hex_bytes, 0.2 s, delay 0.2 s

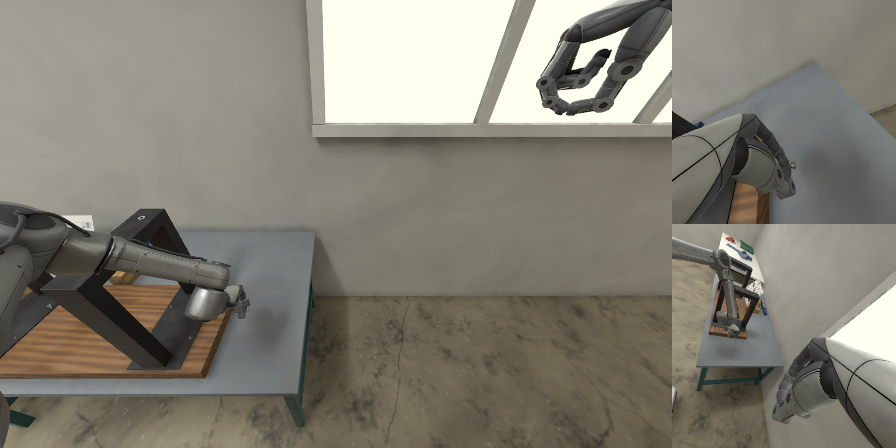R 320 67 344, 0 100 0, -79 0 62, 0, tips 19 43 122, 20 56 123, 7 47 74, -11 45 65. L -319 711 432, 10 100 -1, 23 -4 -97, 0, tips 19 -44 122, 20 -58 123, 7 -49 68, -11 -47 60. Base. Head -2 37. Camera 1490, 0 61 79, 100 0 0

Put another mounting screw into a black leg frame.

800800800800800800FFF80080080080080080080080080080080080087F8268077FB7F4844FED8008008008008008008008008008008008008647D484C800800
